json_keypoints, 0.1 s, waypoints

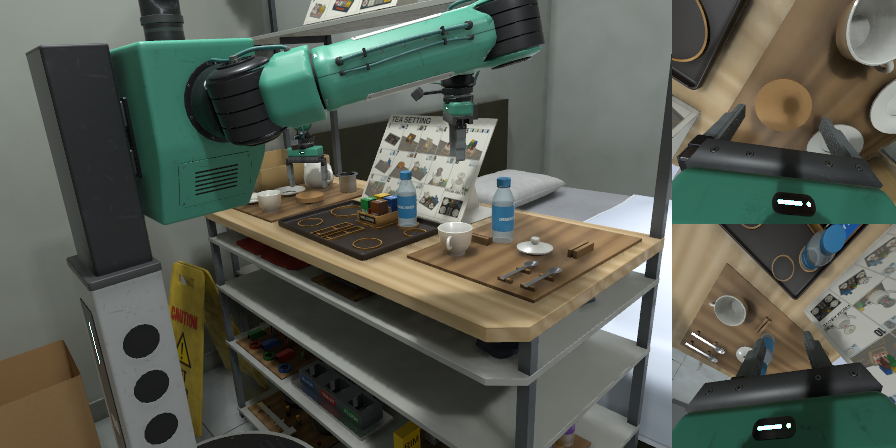R 630 -212 210, 0 1 -100, 64 77 1, 56. L 589 362 71, 0 0 -100, -45 89 0, 110. Base. Camera -306 -942 427, 58 76 -30, 78 -63 -8
{"right": {"points": [630.0, -213.5, 330.1, 605.7, -241.4, 209.8, 654.4, -183.1, 210.4]}, "left": {"points": [588.5, 362.1, 190.7, 559.5, 419.7, 70.4, 618.6, 303.9, 71.0]}, "base": [0.0, 0.0, 0.000]}

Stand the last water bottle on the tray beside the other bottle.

{"right": {"points": [640.2, -263.6, 329.3, 614.8, -290.3, 209.0, 665.4, -233.9, 209.7]}, "left": {"points": [588.6, 362.8, 190.4, 559.6, 420.4, 70.1, 618.6, 304.7, 70.6]}, "base": [0.4, 0.0, -0.001]}
